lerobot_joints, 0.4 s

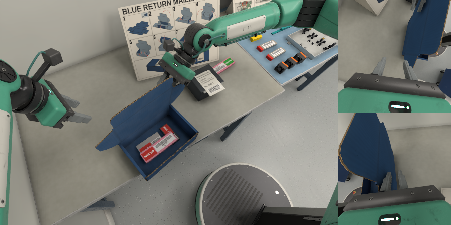R joints 72 28 -84 90 -81 42 -33, 628 60 180, 8 76 -65, 99 -11 0, 20. L joints 96 43 -99 71 116 -79 -71, 709 281 262, -4 -37 -93, -99 11 0, 50. Torso joints 686. Base. Camera 392 295 690, 29 -35 -89, -75 -66 2
{"right_j1.pos": 72.4, "right_j2.pos": 27.6, "right_j3.pos": -84.3, "right_j4.pos": 90.5, "right_j5.pos": -81.2, "right_j6.pos": 42.4, "right_j7.pos": -32.9, "right_grip.pos": 18, "left_j1.pos": 96.3, "left_j2.pos": 43.2, "left_j3.pos": -99.1, "left_j4.pos": 71.4, "left_j5.pos": 116.0, "left_j6.pos": -79.1, "left_j7.pos": -71.0, "left_grip.pos": 45, "t1.pos": 686.5, "forward.pos": 0.0, "left.pos": 0.0, "turn_left.pos": 0.0}

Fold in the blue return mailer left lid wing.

{"right_j1.pos": 72.3, "right_j2.pos": 27.6, "right_j3.pos": -84.3, "right_j4.pos": 90.5, "right_j5.pos": -81.3, "right_j6.pos": 42.2, "right_j7.pos": -33.0, "right_grip.pos": 7, "left_j1.pos": 103.4, "left_j2.pos": 30.7, "left_j3.pos": -105.1, "left_j4.pos": 77.5, "left_j5.pos": 105.9, "left_j6.pos": -81.9, "left_j7.pos": -51.9, "left_grip.pos": 45, "t1.pos": 687.7, "forward.pos": 0.2, "left.pos": 0.0, "turn_left.pos": 0.0}
